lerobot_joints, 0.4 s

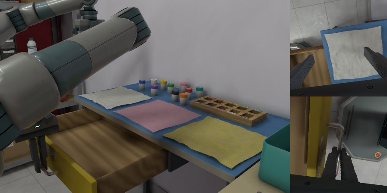R joints 108 -13 -112 135 84 -60 56, 252 71 684, 2 -1 -100, -100 -2 -2, 10. L joints 115 49 -94 87 106 -106 -50, 619 361 969, 0 0 -100, 100 0 0, 128. Torso joints 486. Base. Camera 32 -687 1155, 63 72 -30, 76 -65 1
{"right_j1.pos": 108.4, "right_j2.pos": -12.7, "right_j3.pos": -111.9, "right_j4.pos": 135.5, "right_j5.pos": 84.1, "right_j6.pos": -60.3, "right_j7.pos": 55.5, "right_grip.pos": 8, "left_j1.pos": 115.4, "left_j2.pos": 49.0, "left_j3.pos": -94.0, "left_j4.pos": 87.1, "left_j5.pos": 106.2, "left_j6.pos": -105.6, "left_j7.pos": -50.3, "left_grip.pos": 100, "t1.pos": 485.6, "forward.pos": 0.0, "left.pos": 0.0, "turn_left.pos": 0.0}

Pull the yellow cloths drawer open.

{"right_j1.pos": 108.0, "right_j2.pos": -13.3, "right_j3.pos": -111.6, "right_j4.pos": 136.0, "right_j5.pos": 83.8, "right_j6.pos": -60.0, "right_j7.pos": 57.2, "right_grip.pos": 0, "left_j1.pos": 115.4, "left_j2.pos": 49.1, "left_j3.pos": -94.0, "left_j4.pos": 87.2, "left_j5.pos": 106.2, "left_j6.pos": -105.6, "left_j7.pos": -50.3, "left_grip.pos": 100, "t1.pos": 485.6, "forward.pos": 0.2, "left.pos": 0.1, "turn_left.pos": 0.0}
